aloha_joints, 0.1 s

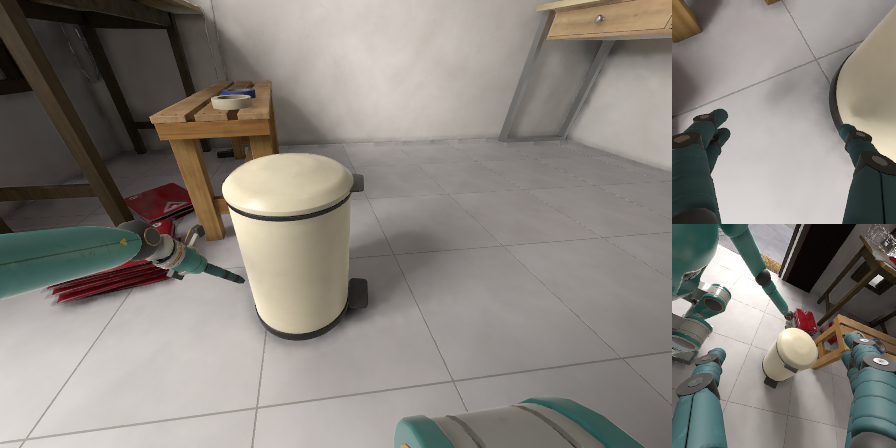R joints 49 80 50 115 135 -95 33, 443 -275 737, 12 82 -55, 90 14 41, 126, tips 0 -75 146, 12 74 147, -12 74 147. L joints 75 32 -30 43 -123 31 -117, 706 202 86, 45 -28 -84, -52 -85 1, 123, tips 0 71 145, 12 -69 146, -12 -69 146. Torso joints 18. Camera 187 -17 560, 81 -15 -56, -19 -98 0
[1.314, 0.556, -0.525, 0.745, -2.145, 0.547, -2.035, 0.97, 0.000, 0.071, 0.145, 0.012, -0.069, 0.146, -0.012, -0.069, 0.146, 0.859, 1.396, 0.879, 2.014, 2.351, -1.660, 0.580, 1.00, 0.000, -0.075, 0.146, 0.012, 0.074, 0.147, -0.012, 0.074, 0.147, 0.018]

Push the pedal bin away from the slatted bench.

[1.327, 0.532, -0.536, 0.708, -2.172, 0.523, -2.018, 0.97, 0.000, 0.070, 0.145, 0.012, -0.069, 0.147, -0.012, -0.069, 0.147, 0.859, 1.396, 0.879, 2.013, 2.351, -1.660, 0.580, 1.00, 0.000, -0.075, 0.146, 0.012, 0.074, 0.147, -0.012, 0.074, 0.147, 0.018]
